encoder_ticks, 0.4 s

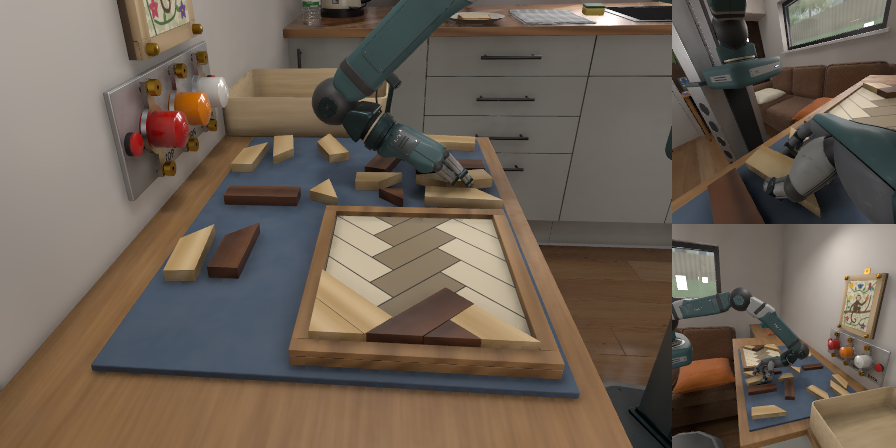R joints 36 66 69 104 -117, 362 -266 33, -76 -11 -64, -14 99 0, 23, tips 15 19 124, 15 72 125, 7 44 65. Torso joints 578. Base. Camera 773 446 382, -24 -85 -48, -96 28 -2
2459,2804,2835,3228,722,23,15,19,124,15,72,125,7,44,65,578,0,0,2048

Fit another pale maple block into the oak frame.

2425,2680,2938,3119,914,9,15,25,124,16,65,124,7,44,65,578,0,0,2048
